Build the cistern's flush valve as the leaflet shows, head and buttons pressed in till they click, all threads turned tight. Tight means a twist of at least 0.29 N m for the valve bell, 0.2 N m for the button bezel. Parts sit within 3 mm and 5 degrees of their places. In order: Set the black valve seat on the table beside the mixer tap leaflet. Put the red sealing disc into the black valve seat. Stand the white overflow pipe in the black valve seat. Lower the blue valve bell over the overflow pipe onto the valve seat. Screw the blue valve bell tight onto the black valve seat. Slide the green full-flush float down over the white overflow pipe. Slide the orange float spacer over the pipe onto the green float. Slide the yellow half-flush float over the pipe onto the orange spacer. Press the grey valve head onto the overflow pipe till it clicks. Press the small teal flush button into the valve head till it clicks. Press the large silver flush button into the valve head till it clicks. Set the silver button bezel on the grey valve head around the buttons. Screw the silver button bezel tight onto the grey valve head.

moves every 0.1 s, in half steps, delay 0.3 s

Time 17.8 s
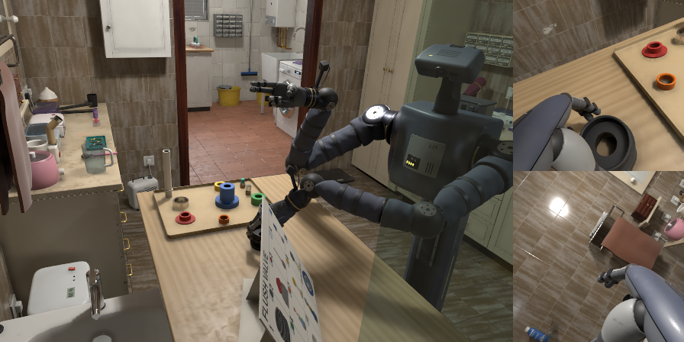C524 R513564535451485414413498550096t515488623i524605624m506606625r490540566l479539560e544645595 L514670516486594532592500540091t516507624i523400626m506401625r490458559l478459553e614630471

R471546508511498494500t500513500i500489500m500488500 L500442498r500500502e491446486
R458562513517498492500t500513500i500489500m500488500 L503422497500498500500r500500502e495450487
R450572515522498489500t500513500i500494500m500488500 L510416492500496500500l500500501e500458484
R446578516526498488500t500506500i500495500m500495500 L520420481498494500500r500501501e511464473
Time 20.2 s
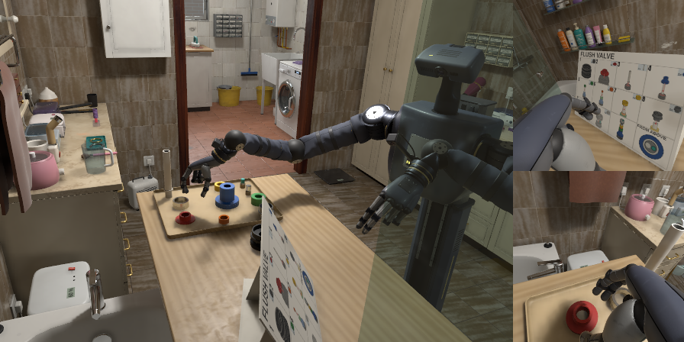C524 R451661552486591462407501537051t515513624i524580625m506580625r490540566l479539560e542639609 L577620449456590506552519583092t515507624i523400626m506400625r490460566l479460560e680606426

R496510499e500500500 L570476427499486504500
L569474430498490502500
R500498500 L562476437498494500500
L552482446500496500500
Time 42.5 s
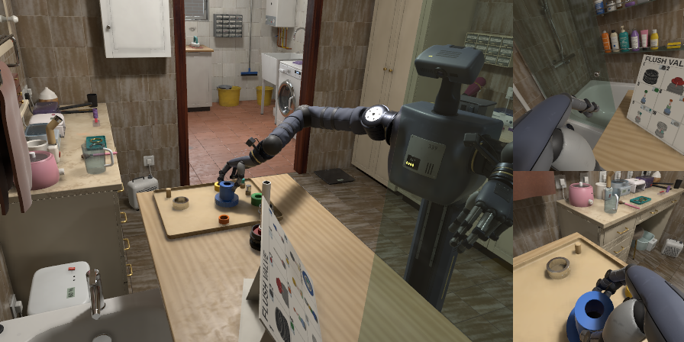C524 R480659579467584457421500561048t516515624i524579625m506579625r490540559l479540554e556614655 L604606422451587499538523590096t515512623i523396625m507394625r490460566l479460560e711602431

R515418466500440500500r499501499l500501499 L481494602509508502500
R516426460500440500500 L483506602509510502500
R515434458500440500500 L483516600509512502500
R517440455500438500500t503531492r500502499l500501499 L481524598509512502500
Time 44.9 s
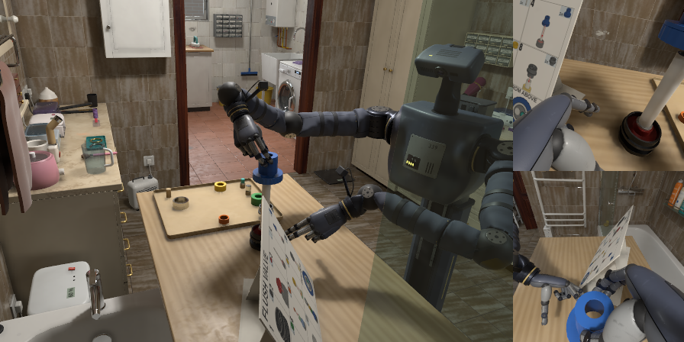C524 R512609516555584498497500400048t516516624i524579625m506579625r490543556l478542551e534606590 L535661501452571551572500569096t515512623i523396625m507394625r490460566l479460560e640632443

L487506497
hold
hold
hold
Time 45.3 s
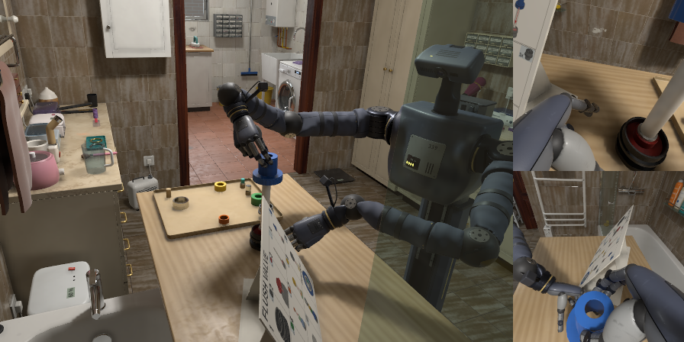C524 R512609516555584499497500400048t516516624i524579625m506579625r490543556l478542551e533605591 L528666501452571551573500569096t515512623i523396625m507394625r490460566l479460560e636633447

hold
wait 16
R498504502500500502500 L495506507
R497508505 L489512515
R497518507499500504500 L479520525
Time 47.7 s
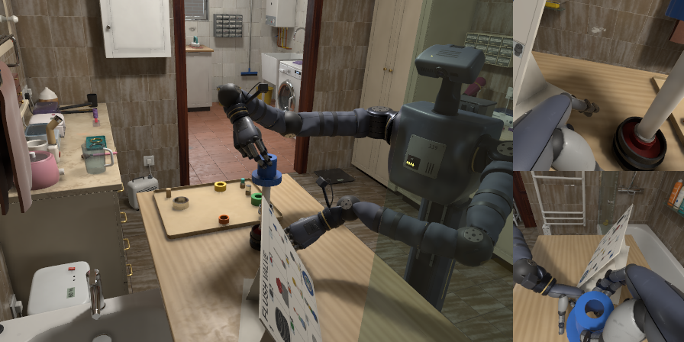C524 R511612517552585498497500400048t516516624i524579625m506579625r490543556l478542551e533608593 L525669504451571551573500569096t515512623i523396625m507394625r490460566l479460560e632636452

R502536500 L478520523e477504527
R502536500 L478520523
R500534500 L480520523t500491502i500504501m500504500
R500526500 L485514518t500483502i500512501m500512500
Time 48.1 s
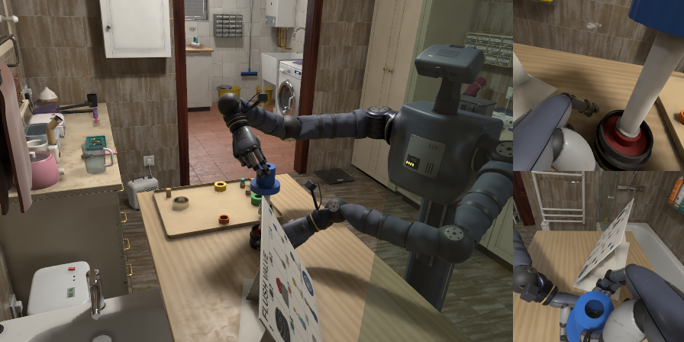C524 R511620518553585498497500400048t516516624i524579625m506579625r490543556l478542551e534613595 L518675511451571551573500569096t515512623i523396625m507394625r490460566l479460560e626639459

R500520500 L490508510
R502512500 L495504505t500489500i501495499m500512500
R502508500 Lt500504500m500512500
R500504500t501531492i498484498m500486497 Lt499500500i500496500m499500500
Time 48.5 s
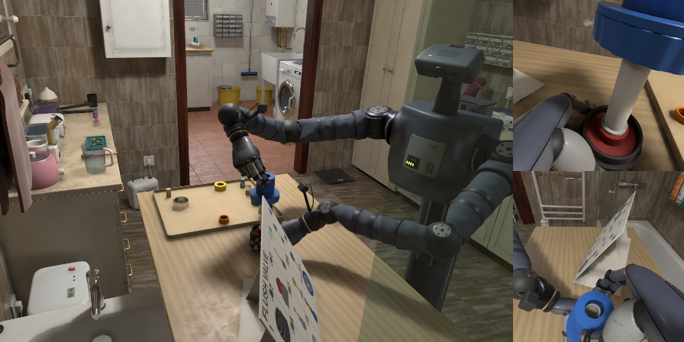C524 R511627518553585498497500400048t516516624i524579625m506579625r490543556l478542551e534616596 L514678515451571551573500569084t515502625i523404627m506401625r490460566l479460560e623640464

Lt500480500i499514501m499508499r500500499l500500499
Lt502457496i499522502m499513499r500500497l500500497
Lt503446490i499527500m500523497
Lt501450489i499521500m500524496r500500497
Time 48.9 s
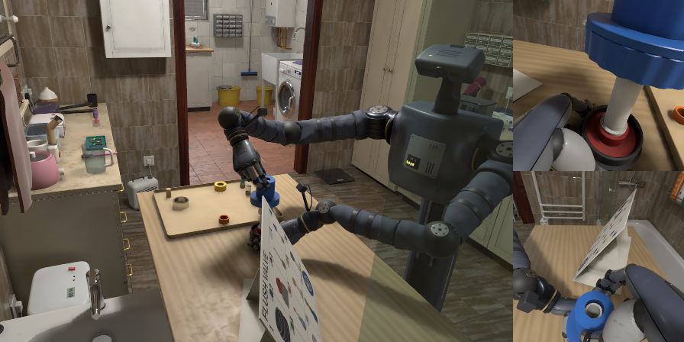C524 R511628518552585498497500400048t516516624i524579625m506579625r490543556l478542551e534617596 L514679516451571551573500569085t515503625i524398626m507408626r490460566l479460560e623640464

Lt501452488i499524499m499528495r500500497l501499498
Lt500453488l501499498
R502500502 Lr500500497l500499498
R502502502500500502500 Lt499454489r500500497l500500498
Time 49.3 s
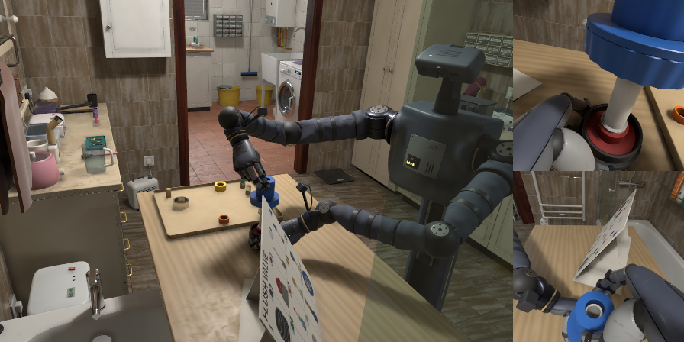C524 R511628518552585498497500400048t514516624i524579626m506580626r490543556l478542551e534617596 L514679516451571552573500569071t518493625i523407626m507407625r490460563l479460557e623640464

R500506502t504531492i498484497m500485496
R500510500 Li500522500r500499498l500500498
R500520500
R500530500
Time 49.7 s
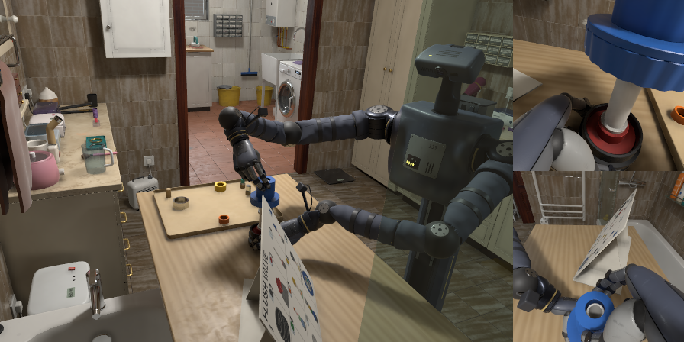C524 R511629518552586498497500400048t514516624i524579626m506580626r490543556l478542551e534617597 L514679516451571552573500569070t518493624i522408626m507407625r490460559l479459554e623641464

R498544500 Lt498454489r499499499l500499498
R498554500
R500560500
R500562500e506524509 Lt497454489i501522500r500499499
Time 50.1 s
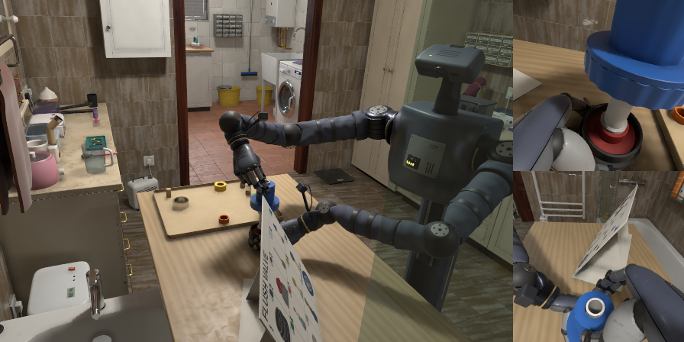C524 R511634518552586498497500400048t515516624i523579626m506579626r490543556l478542551e535621598 L514679516451571552573500569070t518493624i522408626m507407625r490459558l478459552e623641464

R498558500e506520507
R498550500e505518503
R500540500
R502530500
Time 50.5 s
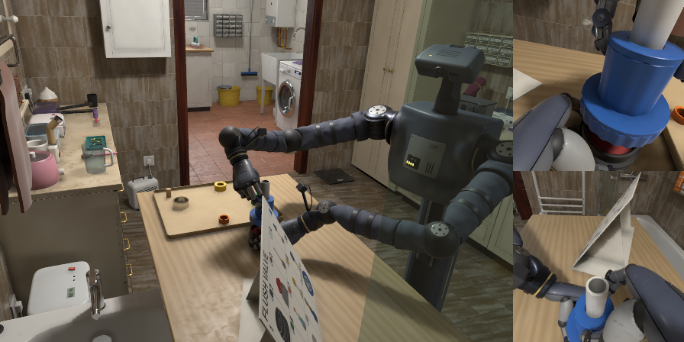C524 R511646518552586498497500400048t515516624i523579626m506579626r490543556l478542551e536625599 L514678516451570552573500569070t517493624i523408626m506407625r490458557l478458551e623641464

R502518498
R500510498500502500500
R498506502500514500500
R501506504502530500500 Lt496454489m499528495r500499499
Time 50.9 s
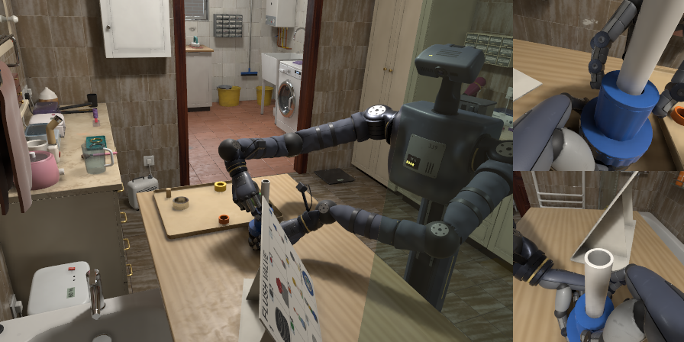C524 R511656518552585498497500400048t515516624i523579626m506579625r490543556l478542551e537629599 L514678516451570552572500569070t517493624i523408626m507407625r490458556l478458551e623640464

R501506506502554500500
R502506508500574500500
R506506509500580500500
R508506508500580500500
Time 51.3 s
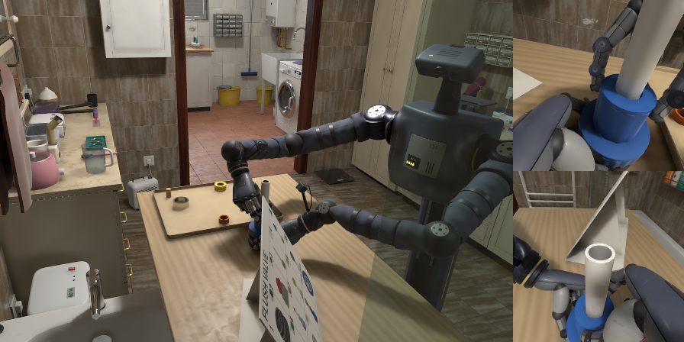C524 R511656518551585490481500402048t515516624i524579625m507579625r490543556l478542551e539632609 L514679516452570552573499569070t517493624i523408626m507407625r490457556l478458551e623640464

R510508506502580500500e523510556
R511508504502580500500e524534525
R511508502500582498500e518540500
R510508500500584498500e509536477
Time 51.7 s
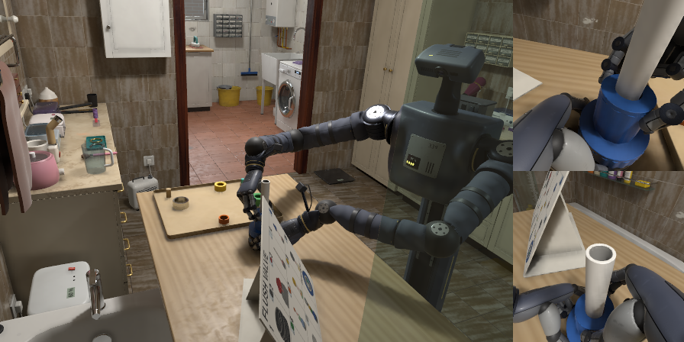C524 R511656519536586463429500429048t515516624i524579625m507580625r490543556l478542551e544633627 L514678516452570552573499569070t516492624i523408626m507407625r490457556l478458550e623640464

R510508498500584500500e503540450
R510508498500582500500t505526494i498486498m499487497
R507506496500566500500t502511498i499494499m500494499
R505506497502546500500t499500500i500501500m500501500
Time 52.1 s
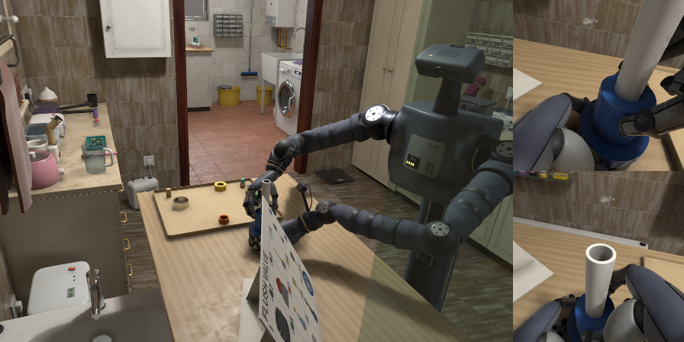C524 R512656519508585448401500483048t514516624i524579625m507580625r490543556l478542551e546641623 L514678516452570552573499569070t516493624i523408626m507407625r490457556l478458550e623640464

R504504499502526500500t501498500i500502500m500502500
Rt501497500i500503500m500502500
R498502500502492498500t501496500i500503500m500503500
R496500501502474498500t501491500i499507500m500506500r500498504l501498502
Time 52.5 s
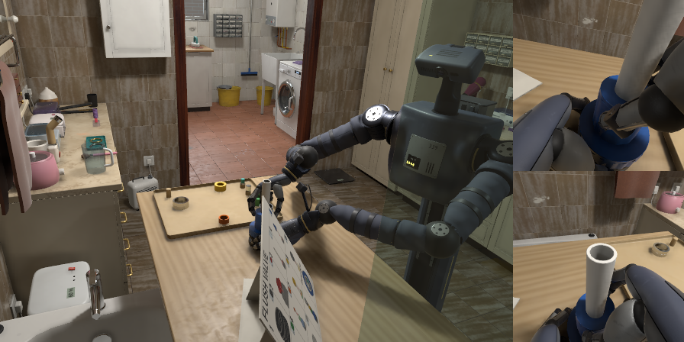C524 R513657519486585449403499526051t513515624i524581625m507582626r490543556l478542551e546647611 L514678516452570552573499569070t515493624i524408626m507407625r490457556l478458550e623640464

R494500501500452500500t501493500i499505500m499506500r500499503l500499502
R492500502500432500500t501496501i499501500m499501500r500498507l500499504e499464572
R490500502500422500500r500500504l500499503e498458566
R490498500500418498500t500501500r500500504l501497504e496460546
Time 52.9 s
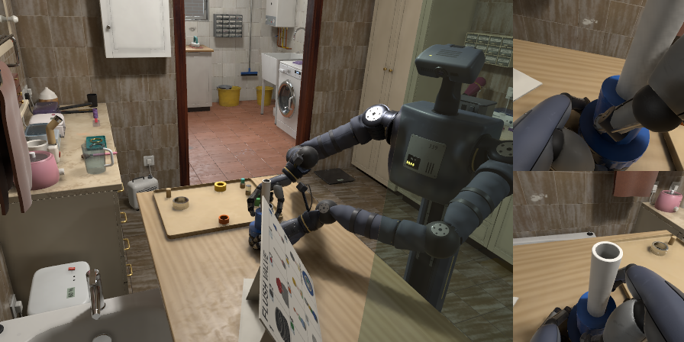C524 R513657518493586449401500513063t514509624i524587626m507587626r490542558l478541552e547644617 L514678516451570552573499569070t515493624i524408626m507407625r490457556l478458550e623640464

R489498498498420498500r500500502l501498503e491464523
R489498496498422500500m500499500r500500502l501500504e485470499
R489498496498424500500r500500502
R490496494498422498500r500500502l500500502
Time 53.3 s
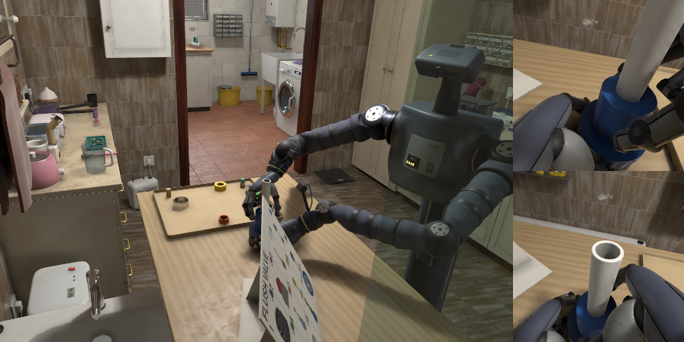C524 R513657519520586453407501462065t515507625i523586626m506587626r490541563l478540556e546638626 L514678516451570552573500569070t515493624i524408626m507407625r490457556l478458550e623640464

R494498491500420500500r500499501
R496500491498420500500r500499501
R498500492498430500500t500509500i500492500m500491500
R499498494500450500500t500513500i500489500m500488500
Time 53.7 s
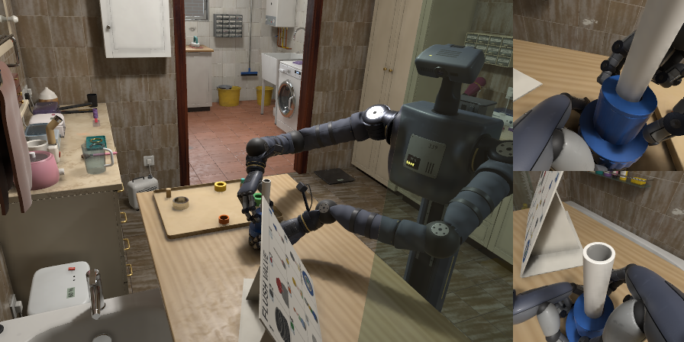C524 R511657519544585472444501417064t515508624i523586626m506586626r490541565l479539559e542634620 L514678516451570552573500569070t515493624i524408626m507407625r490457556l478458550e623640464

R499498496500470502500t500512500i500489500m500488500
R498500498500488502500t500502500i500501500m500501499
Rt500514498i500498499m500497498r500500498l500501498
Rt501526495i499492498m500492496r500500497l501500497
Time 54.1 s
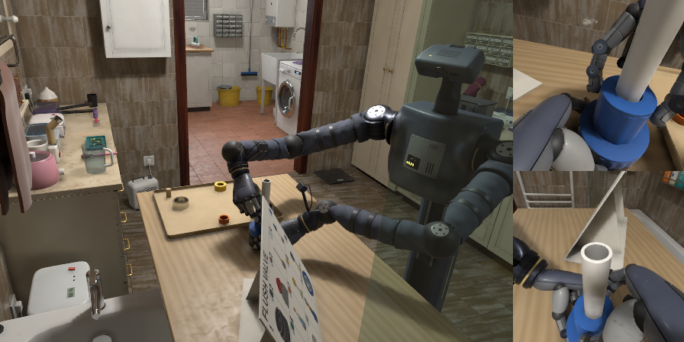C524 R511657518552585497495500400051t515513624i523579626m506579626r490540566l479539560e538631599 L514678516452570552573499569070t515493624i524408626m507407625r490457556l478458550e623640464

R500500500t501530494i499487498m500487497
R500500500500508500500t501528494r500500497l501501497
R500500502500522500500t502531493i499484498m500484497r500500497l501500497
R499502504500542500500m500484496
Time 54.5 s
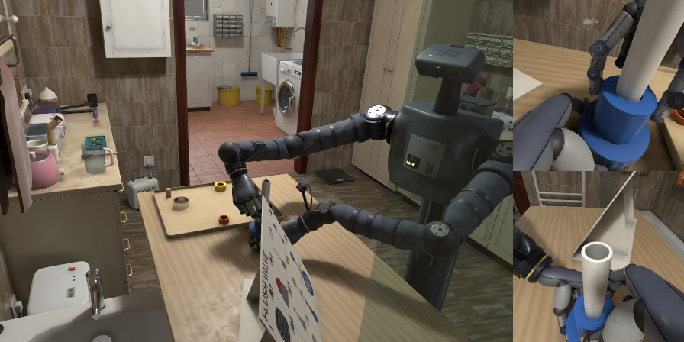C524 R511657518552585499497500400049t515515624i523579625m506579625r490540564l479539558e538630599 L514678516451570552573499569070t515493624i524408626m507407625r490457556l478458550e623640464

R501502506500564500500r500500497l500500498
R504502507500576500500
R506502507500580500500t504531492r500501497l500501498
R507504505500580500500
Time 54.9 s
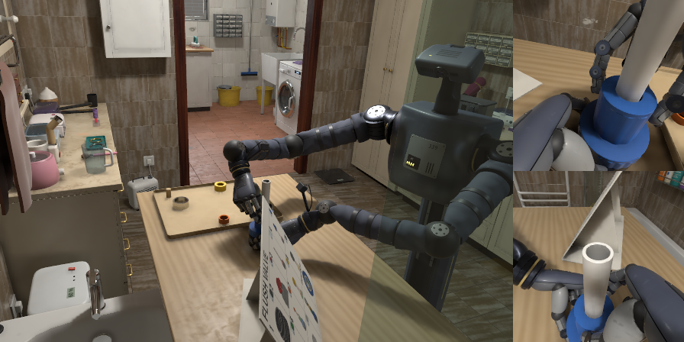C524 R511657518550586487474501404048t514515624i524578625m507578625r490540561l479539555e540634612 L514678516452570552573499569070t515493624i524408626m507407625r490457556l478458550e623640464

R511506504498580500500e527530539
R511506502500582500500r499501498l500501499e526548509
R508506500500584498500e517542484
R508504498500584500500
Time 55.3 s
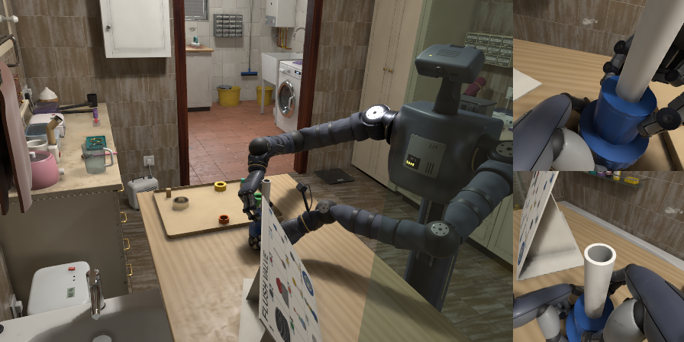C524 R512657519533586461424500435048t513515624i524578625m507579625r491541558l479540552e545636627 L514678516452570552573499569070t515493624i524408626m507407625r490457556l478458550e623640464

R508504498500584500500t507531493r500502499l500501499
R507504496500574500500t503517497i499491499m499491498r500501500
R505502495502554500500t499502500i500499500m500499500r500499500l500500501 Lt500454489i500521500m498529495
R503502495502534500500t500499500i500501500m500501500l500499501
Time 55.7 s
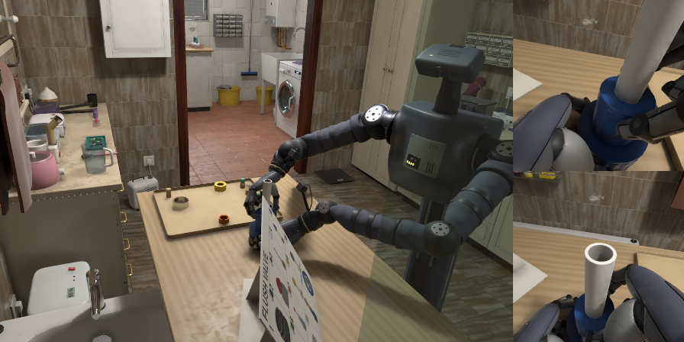C524 R513657519504585448400500493048t513515624i524579626m507579625r490542556l479541552e548645619 L514678516452570552573499569070t515493624i524408626m508407625r490457556l478458550e623640464

R502502498502516500500t500497500i500502500m501502500r500499500
R500502500502498500500t501497500i500503500m500503500
R498500500502482500500t501492500i500506500m500506500r500500502l501500501
R494500501502462500500t502494500i499507499m500507499r500499504l500500503
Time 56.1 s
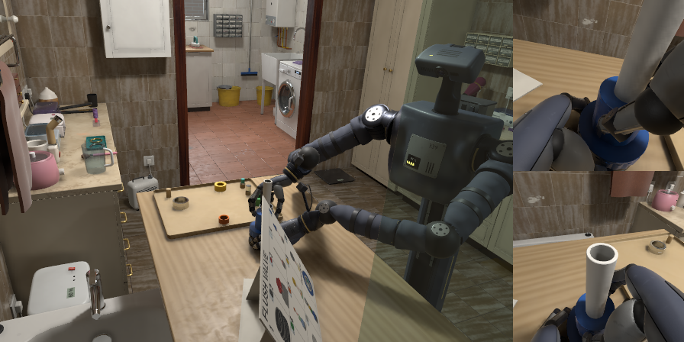C524 R513657518486585449403500526051t511514624i524580626m507581626r490541557l478541552e548649611 L514678516452570552573499568070t515493624i524408626m508407625r490457556l478458550e623640464

R492502502502438498500i499504499m500504499l501499503e495466569
R490504502502424498500i499500500m500499500r500499506l500499502
R490500502500418500500t501500500l501498503
R490498500498418500500r500500504
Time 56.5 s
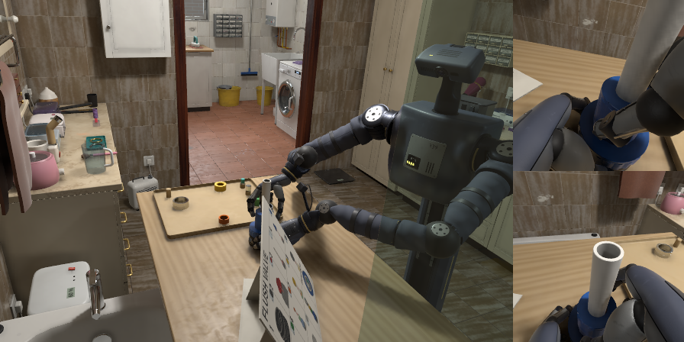C524 R513657518496586448400500506065t513507624i524587625m507588625r490540559l478541554e547645619 L514678516451570552573500569070t515493624i524408626m507407625r490457556l478458550e623640464

R487498499498420498500l501499503
R487500497500420498500r500500502
R489498494500418500500
R492498493498418500500l500500501
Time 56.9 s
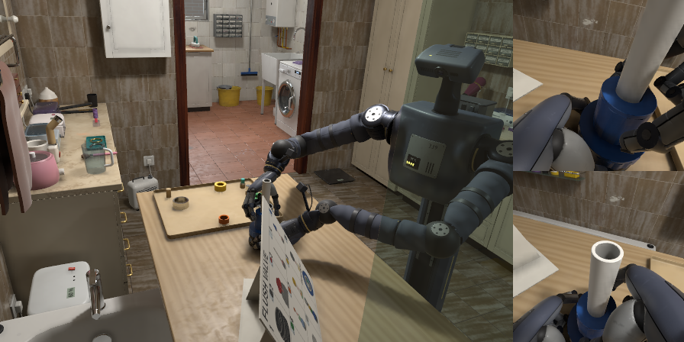C524 R513657519524586455411500454064t514507624i523586625m507586626r490540564l479539557e546639626 L514678516451570552573500569070t515493624i524408626m507407625r490457556l478458550e623640464

R494500491498418498500
R496500493498426500500t501508501i500494500m499493500l500501501
R499498494500446500500t501513501i500489500m499488500
R499500496500466500500t500512500i500489500m500488500
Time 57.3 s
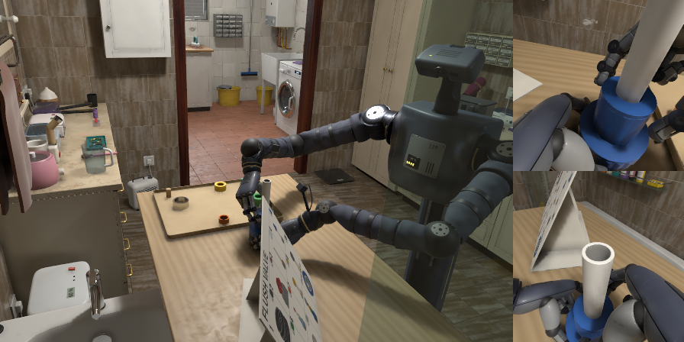C524 R511657519546586477455501411064t514507624i523586626m507586626r490540566l479538559e542636616 L514678516451570552573500569070t515493624i524408626m507407625r490457556l478458550e623640464

Rt500501500i500500499m500499500
R500500500500496502500t500513498i500497499m500496498r500501498l500500498
Rt501526495i499491499m500491497r500500497
Rt501530493i499487498m500487496r500500497l501500497
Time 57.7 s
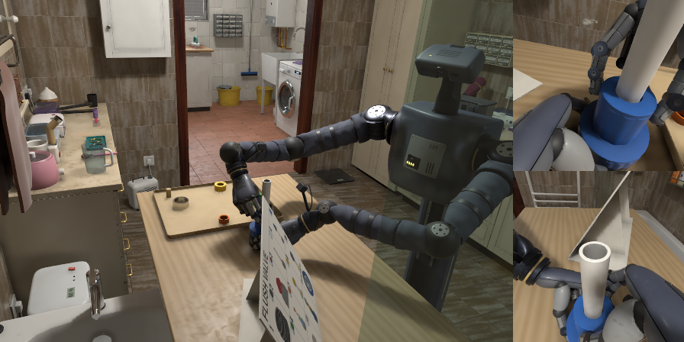C524 R511657518553585498497499400050t516513625i523579626m506578626r490540566l479539559e538632598 L514678516451570552573499569070t515493624i524408626m507407625r490457556l478458550e623640464

R498500500500506500500t501531493i499484498m500484496r500500497
R498500502500520500500t502531492i499483497m500483495r500500497l501501498
R501500504500538500500r500500497l500500498
R501502506500558500500r500500497l500500498
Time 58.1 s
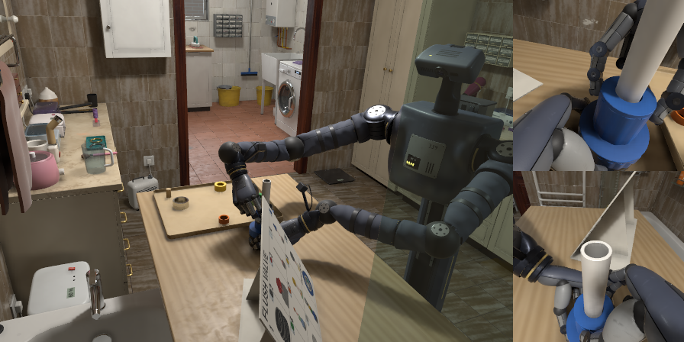C524 R511657518552586498497500400048t515515624i523579625m506579625r490540563l479539557e538632599 L514678516451570552573499569070t515493624i524408626m507407625r490457556l478458550e623640464

R502502508500574500500
R506502509500582500500m499484496r500501497l500501498
R508504507500584500500 Lt501454489
R509504504500580500500e524518546
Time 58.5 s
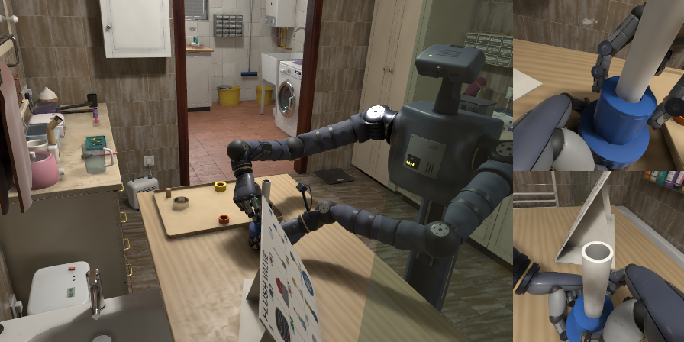C524 R511657518549586485470500405048t514515624i524578625m507578625r490540560l479540555e540636609 L514678516452570552573499569070t515493624i524408626m507407625r490457556l478458550e623640464

R509504502500580498500t506531492r500501498l500501498e522532518
R508506500500582498500
R510506498500584500500
R508504498500584500500t508530493m499482495r499502499
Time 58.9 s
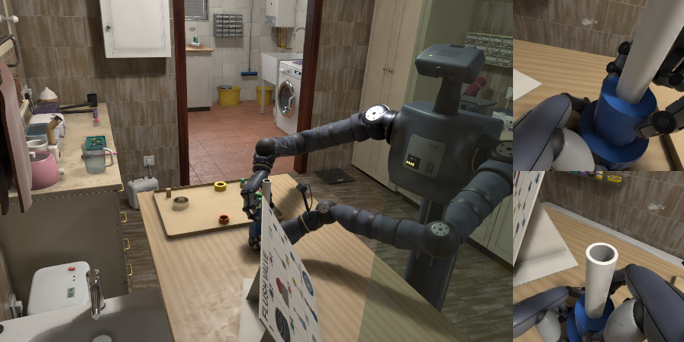C524 R512657519528586457416500446048t513516624i524579625m506579626r490541558l479541553e547640626 L514678516452570552573500568070t515493624i524408626m508407625r490457556l478458550e623640464

R507504496500576500500t504520497i499489499m500488497r500501500
R505502497502558500500t500505500i500497500m500497500r500500501
R503502497502540500500t499499500i500501500m500501500r500499500
R502502498502520500500t499498500i500502500m500502500r500499500
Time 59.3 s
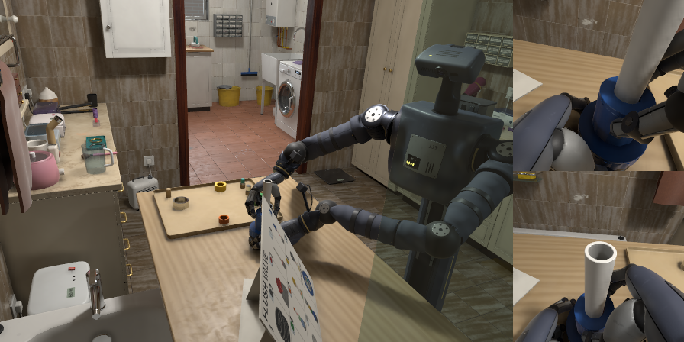C524 R513657519498585447400500504048t513516624i524579625m506579626r490542556l478541551e548648616 L514678516452570552573500568070t515493624i524408626m508407625r490457556l478458550e623640464

R500502498502502500500t501497500i500503500m500503500
R498500500502484500500t501493500i500504500m500504500r500500501l500500501
R496500501502466500500t502493500i499507500m500507499r500499504l500499504
R492502502502444500500t502495500m500505499r500499503l500499503
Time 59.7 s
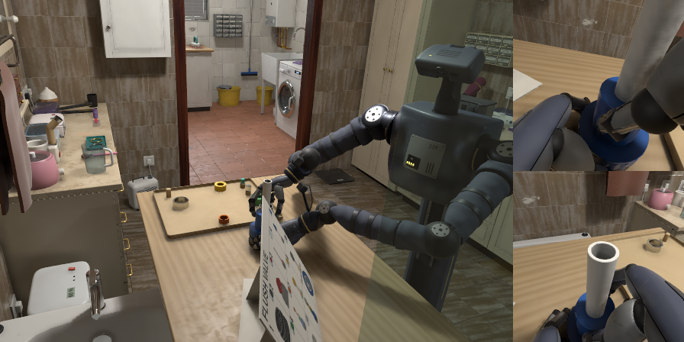C524 R513657519485585449404500528052t512514624i525581625m506582626r490541556l478541551e549650610 L514678516451570552573500568070t515493624i524409626m508407625r490457556l478458550e623640464

R490504502502426498500t502498500i499501500m500501499r500499506l501498505e495460573
R490502502500418498500t501500500m500498500l500500503
R490500502500416500500i500498500r500500504l500500503
R487498499500418500500r500500503l500500502
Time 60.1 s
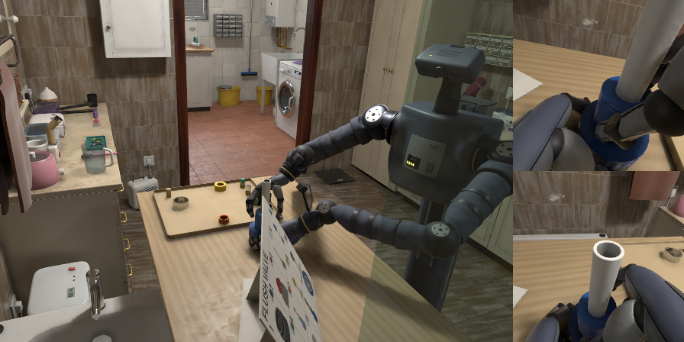C524 R513658518502586449400500495066t514507624i524588626m506589625r490540560l478540554e548645621 L514678516451570552573500569070t516493624i524409626m508407625r490457556l478458550e623640464

R487498497498418498500
R489498494498416498500
R492500493498418500500l500500501
R494500491498418500500
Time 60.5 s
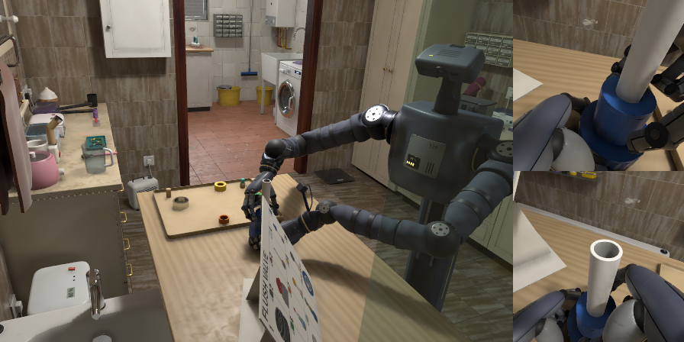C524 R512658519529586458418501443064t514507624i523586626m506586625r490540564l478540558e546639625 L514678516451570552573500569070t516493624i524409626m508407625r490457556l478458550e623640464

R496498493500424500500t501506500i500495500m500494500l501499501
R499498494500444500500t501512500i500489500m500488500
R499500496500464500500t500512500i500488500m500488500
R500500498500482500500t500502500i500499500m500499500
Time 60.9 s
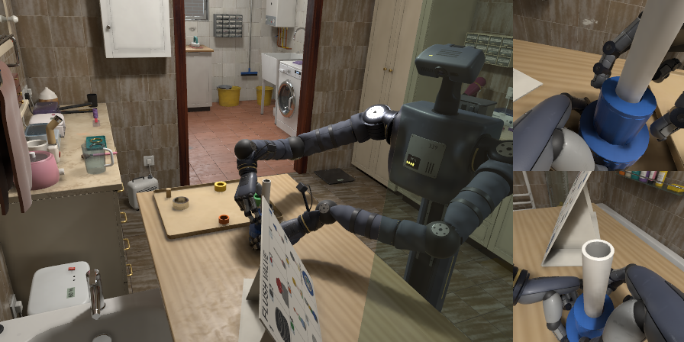C524 R511657518550585487474500403064t514507624i524586626m506586625r490540565l478540559e540635605 L514678516451570552573500569070t516493624i524409626m508407625r490457556l478458550e623640464

Rt500513498i499496499m500496498r500501499l500501499
Rt501525495i499491498m500491496r500500497l500500497
Rt502530493i499487498m500487496
R498500500500506500500r499500497l501500497
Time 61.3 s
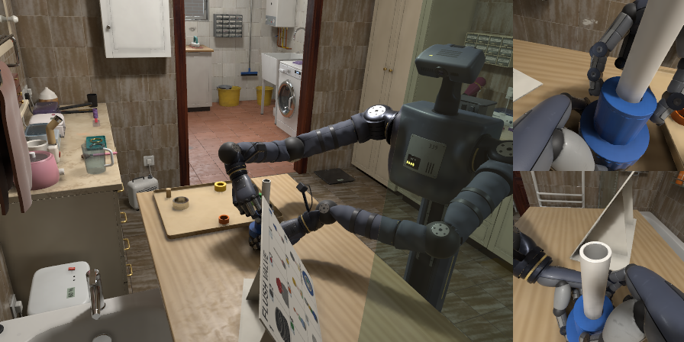C524 R511657518552585499498500400052t516513625i524580626m506579626r491540566l479539559e538632597 L514678516451570552573500569070t516493624i524409626m508407625r490457556l478458550e623640464

R498500502500520500500t502530493i499484498m500484497r499500497l501501497
R501500504500540502500r500500497
R502502508500564502500m500484496r500500497l500500498
R504504509500580500500r500501497l500500498
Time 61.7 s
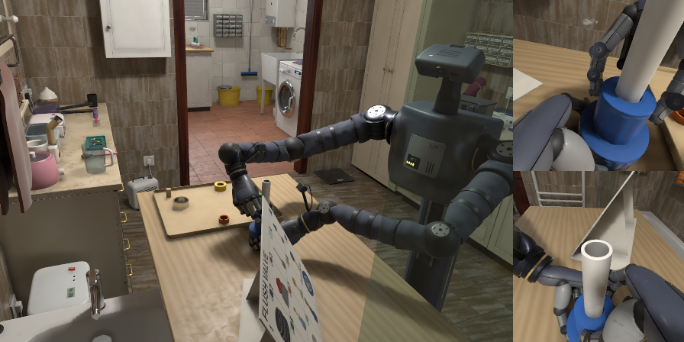C524 R511657518552585498496500400049t515516624i524579625m506579625r490540563l479539556e539633598 L514678516451570552573499569070t516492624i524408626m508407625r490457556l478458550e623640464

R506504509500586500500
R509506504500586500500e533528565
R511506504500586500500t505530493r500501498l500501499e535550529
R509506502500586500500e528548504
